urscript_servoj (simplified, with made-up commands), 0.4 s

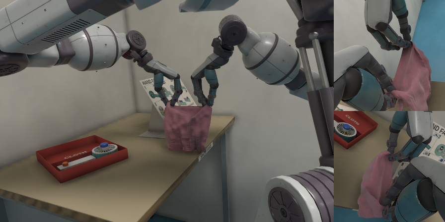R joints 46 23 -57 141 24 -107 42, 391 58 191, -9 -6 -99, 84 54 -11, 0, tips 22 50 152, 30 68 154, 6 68 153. L joints 65 64 -61 123 96 -63 -44, 490 178 190, 0 0 -100, 4 100 0, 0, tips 22 -52 151, 30 -70 154, 6 -69 153. Torso joints 524. Base. Camera -432 378 358, 96 -20 -21, -22 -97 -8
right: servoj([0.7996, 0.3988, -0.9941, 2.4640, 0.4122, -1.8643, 0.7289])
right: rq_move(255)
right: set_thumb([0.022, 0.050, 0.152])
right: set_index([0.030, 0.068, 0.154])
right: set_middle([0.006, 0.068, 0.153])
left: servoj([1.1287, 1.1251, -1.0571, 2.1448, 1.6712, -1.0975, -0.7733])
left: rq_move(255)
left: set_thumb([0.022, -0.052, 0.151])
left: set_index([0.030, -0.070, 0.154])
left: set_middle([0.006, -0.069, 0.153])
set_torso([0.524])
set_base([0.000, 0.000, 0.0000])

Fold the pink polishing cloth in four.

right: servoj([0.7702, 0.3463, -1.0939, 2.3981, 0.3971, -1.8674, 0.7071])
right: set_thumb([0.022, 0.056, 0.149])
right: set_index([0.029, 0.061, 0.151])
right: set_middle([0.006, 0.067, 0.153])
left: servoj([1.0243, 1.2170, -1.0721, 2.1775, 1.6602, -1.0054, -0.8616])
left: set_thumb([0.022, -0.055, 0.150])
left: set_index([0.029, -0.065, 0.152])
left: set_middle([0.006, -0.068, 0.152])
set_base([0.000, 0.000, 0.0002])
